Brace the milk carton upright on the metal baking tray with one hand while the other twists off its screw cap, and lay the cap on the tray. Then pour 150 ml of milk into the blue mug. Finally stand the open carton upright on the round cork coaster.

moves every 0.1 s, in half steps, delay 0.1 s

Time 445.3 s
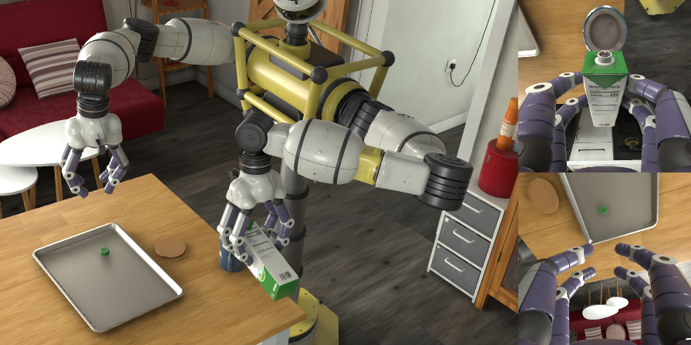C532 R407772661495600505409498460044t530465735i529535734m471534735r471466734e422707773 L524786615508599487582500557061t530542734i529456734m471456734r471543734e631712597

hold
hold
hold
hold
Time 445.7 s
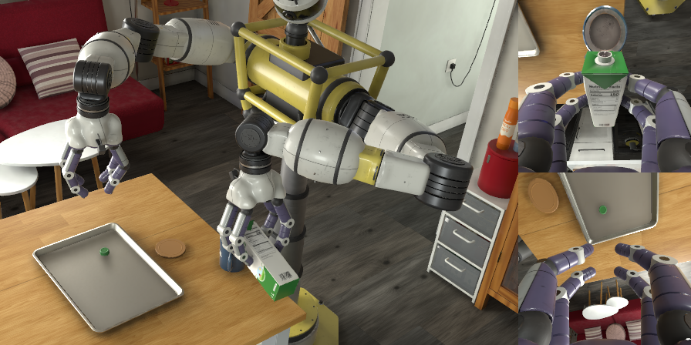C532 R407772661495600505409498460044t530465735i529535734m471534735r471466734e422707773 L524786615508599487582500557061t530542734i529456734m471456734r471543734e631712597

hold
hold
hold
hold
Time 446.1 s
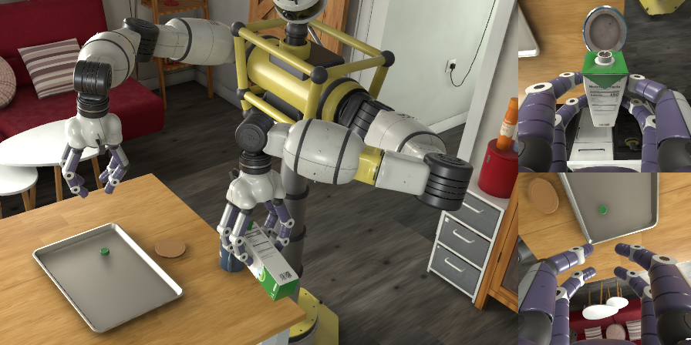C532 R407772661495600505409498460044t530465735i529535734m471534735r471466734e422707773 L524786615508599487582500557061t530542734i529456734m471456734r471543734e631712597

hold
hold
hold
hold
